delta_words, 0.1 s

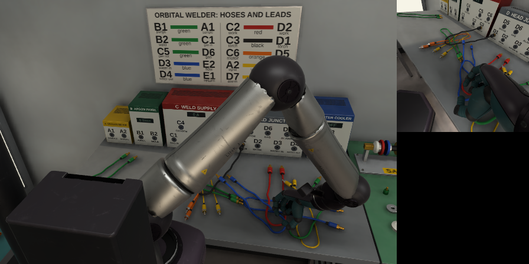R 194 700 637, -42 90 -14, -31 0 95, 12, tips 18 28 106, 18 66 108, 6 44 74, -10 40 66, -21 39 59. Base. Camera 761, -3 53 85, 100 5 0

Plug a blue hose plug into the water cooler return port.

R right 0 tipaway 0 open 1t500500500i500500500m500500501r500500500l501500499
